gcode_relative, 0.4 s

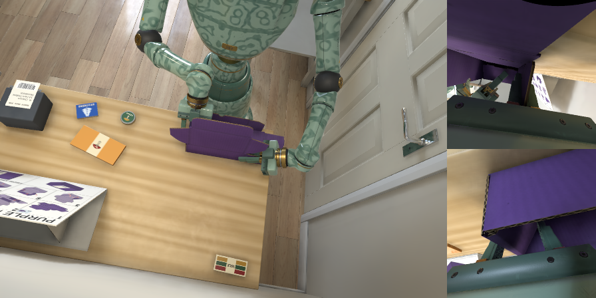R 522 -45 37, 57 6 -82, -9 100 1, 56. L 552 140 33, 8 -91 -41, 100 8 1, 3. Base. Camera 933 38 948, -40 3 -92, -21 97 13

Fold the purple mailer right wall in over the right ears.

T1 G91 G1 X5.3 Y-1.9 Z-6.6 A-0.7 B5.5 C-0.1 S56.1
T2 G91 G1 X0.0 Y0.0 Z0.0 A0.0 B0.0 C0.0 S0.3
